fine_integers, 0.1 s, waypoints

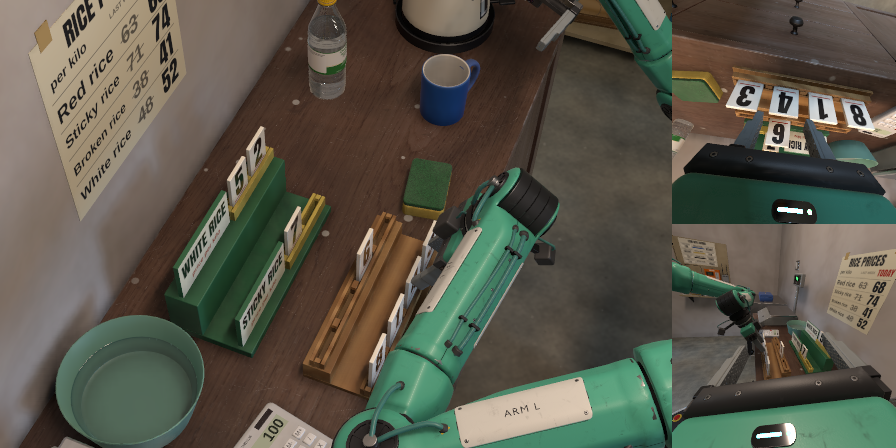R 444 -255 309, 32 95 -7, 92 -29 28, 110. L 459 54 113, 51 -3 -86, 7 100 0, 60. Camera 306 908 1316, 20 -58 -79, -95 -33 0
44381,-25474,30891,-13901,-13315,-15888,11000,45926,5412,11315,862,26087,-254,5980

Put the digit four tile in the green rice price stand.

44375,-25521,30890,-13900,-13335,-15897,11000,45915,5397,11172,791,25988,-160,5980
